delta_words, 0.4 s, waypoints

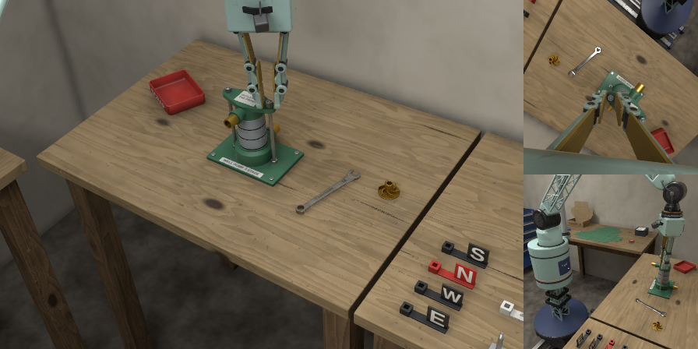R -50 812 1154, 0 100 0, -99 0 13, 22. Camera 997, -5 66 75, 100 8 0

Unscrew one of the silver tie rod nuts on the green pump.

R right 0 cw 38
